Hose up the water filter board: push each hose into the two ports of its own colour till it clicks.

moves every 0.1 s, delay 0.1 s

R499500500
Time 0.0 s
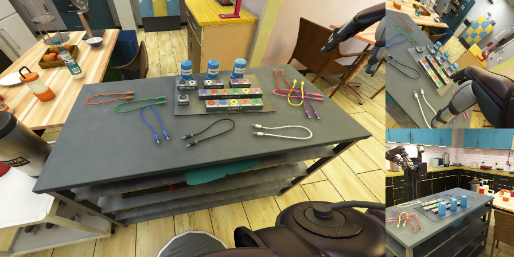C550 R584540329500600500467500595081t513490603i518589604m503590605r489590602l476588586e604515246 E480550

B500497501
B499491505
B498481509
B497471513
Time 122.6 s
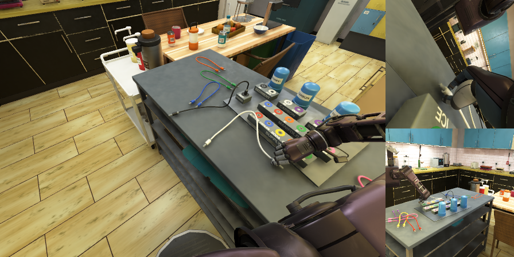C550 R572620311459589518418473450001t513530604i513550605m506538553r491536547l482535543e606534277 E480550

R499501500
Rt501514495i503483493
Rt501505499i501494498
Rt500499500i500501500
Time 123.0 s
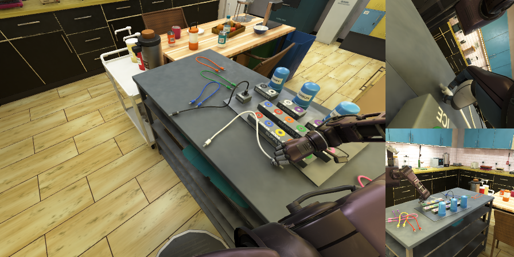C550 R572620311459589518418473450001t512531604i513550605m506538553r491536547l482535543e606534277 E480550

Rt501496500i500503500
Rt500494500i500504500
Rt501491501i500504500m500498503r500500503l500500501
Rt501489502m500499503r500499503l501498505
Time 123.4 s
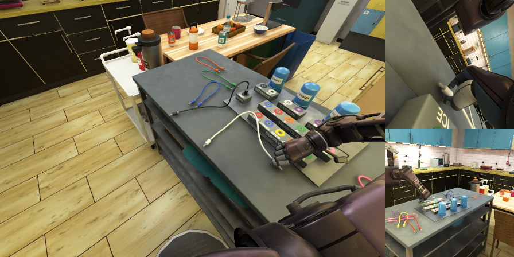C550 R572620311459589518418473450004t512529603i513555605m506538553r491536547l482535543e606534277 E480550

Rt501489502m500499507r500498506l500499503
R500500500t502486502i500502500r500500504l501498503
R500496500t502485502i500502500m499500505r500500503l501499502
R499490500t503486502r500500502l501499502
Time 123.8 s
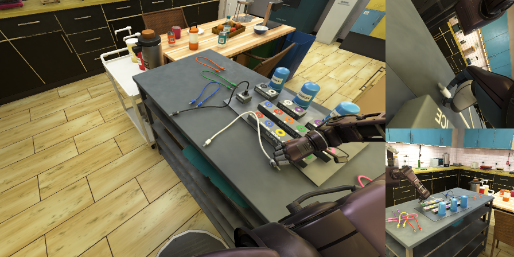C550 R572619311459589518418473450009t511525603i513558606m506536559r491534552l482533547e606534277 E480550

R499487500t502490501m500500502r500500502
R499486500t500501500l500500501
R499491500t499506500m500500501r500500501l500500501
Rt499507500
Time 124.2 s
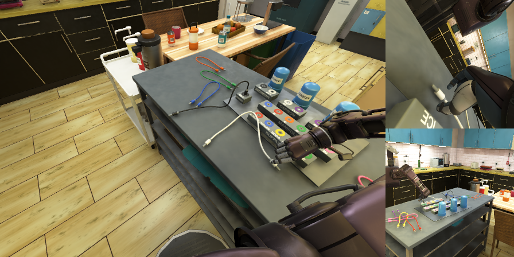C550 R572615311459589518418473450023t514512605i513559606m505536562r491534554l482532549e605530276 E480550

R499499500r500499501l500500501
hold
R501499500
R514496503
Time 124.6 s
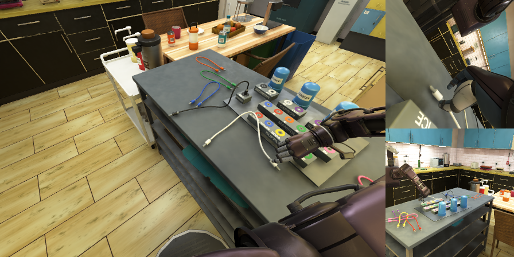C550 R572614311459589518418473450017t513519605i513559606m505536562r491534555l482532550e605529276 E480550

R526493506
R520495504
R507498501
hold
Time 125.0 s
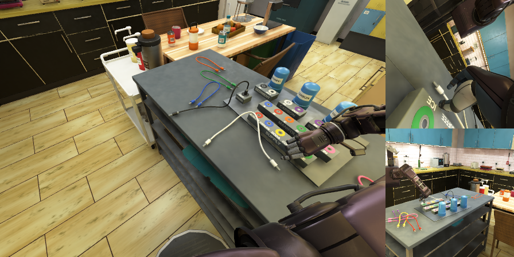C550 R580612312459589518418472450017t513519605i513559606m505536562r491534556l482532550e605530276 E480550

hold
hold
R499496500e499496503
R499488500e499488503
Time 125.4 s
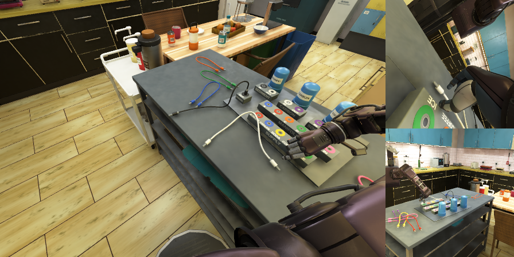C550 R580612312459589518418472450016t513519605i513559606m505536562r491534556l482532550e605529276 E480550

R499480500e500481501
R499474499e500477500
R499472499e499475500
R499474500e499477500
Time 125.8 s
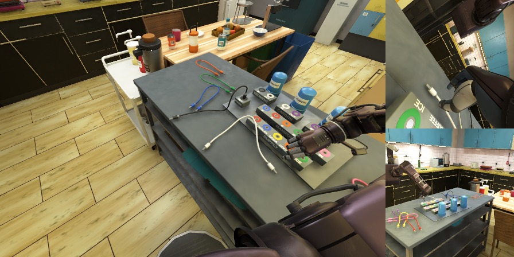C550 R580611312459589518418473450016t513519605i513559606m505536562r491534556l482532550e604529276 E480550

R499480500e501482500
R499479500e501481500
R499479499e501481501
R498482499e501483501
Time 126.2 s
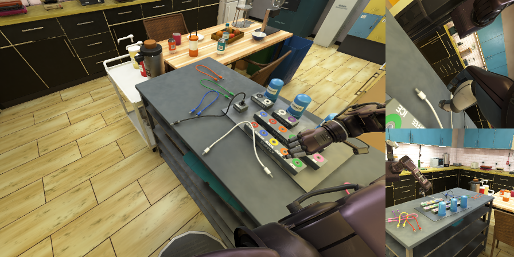C550 R580610312459589518418473450016t513519605i513559606m505536562r491534556l482532550e604528276 E480550

R498489499e502490502
R499496500
hold
hold
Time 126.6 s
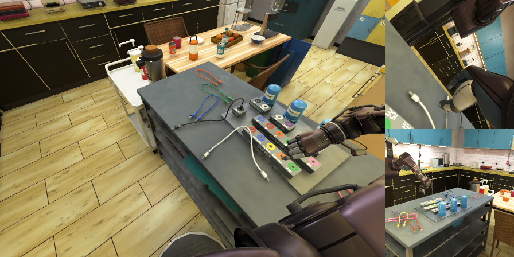C550 R580613312459589518418473450016t513519605i513559606m505536562r491534556l482532550e605530276 E480550

hold
hold
B502501497
B508506489
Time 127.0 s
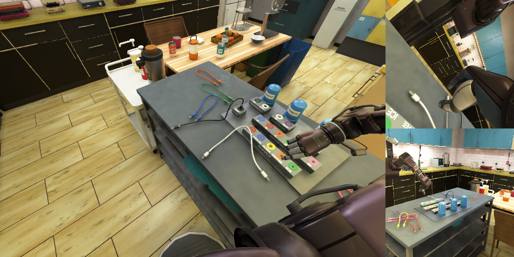C550 R580612312459589518418473450016t513519605i513559606m505536562r491534556l482532550e604529277 E480550

B517512476
B526518463
B534524452
B542528442
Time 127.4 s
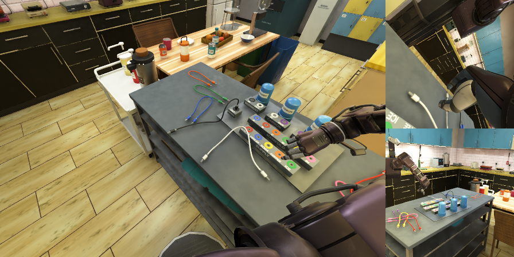C550 R579612313459589518418473450016t513519605i513559606m505536562r491534556l482532550e605529277 E480550

B548531433
B552534427
B553535425
B553534427
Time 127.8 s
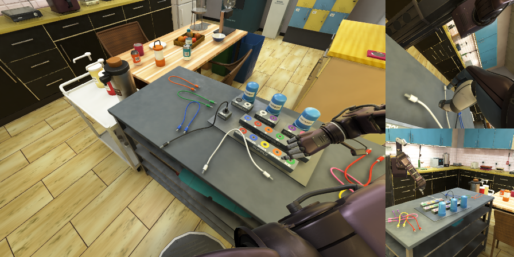C550 R580612312459589518418473450016t513519605i513559606m505536562r491534556l482532550e606529278 E480550

B552533428
B549532432
B544529438
B536524449
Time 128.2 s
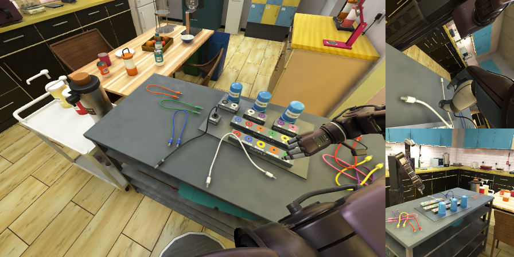C550 R580612312459589518418473450016t513519605i513559606m505536562r491534556l482532550e605530276 E480550

B528519459
B520513472
R501499498500499500500 B511507485
B503505493
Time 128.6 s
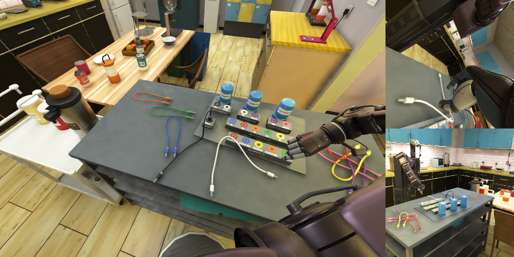C550 R580612312459589518418473450016t513519605i513559606m505536562r491534556l482532550e606530276 E480550

B502510488
B506520475
B511531461
B515541450
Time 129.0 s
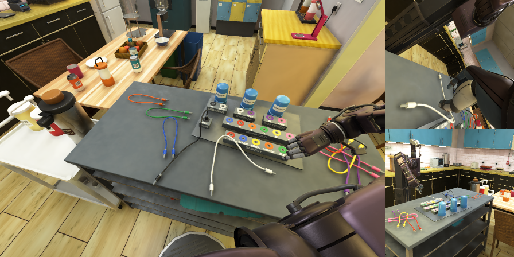C550 R579612312458589517419472449016t513519605i513559606m505536562r491534556l482532550e603529278 E480550

B518548441
B521553433
R500501501 B523557427
B523559426
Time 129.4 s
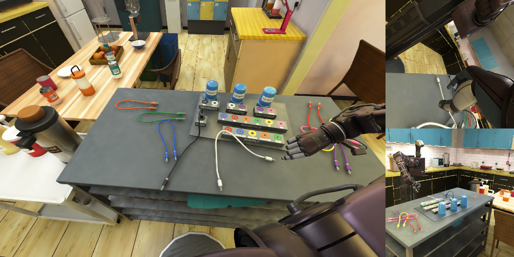C550 R579612312459589518419473449016t513519605i513559606m505536562r491534556l482532550e606529280 E480550

B523558427
B523557428
B521553432
B518547440
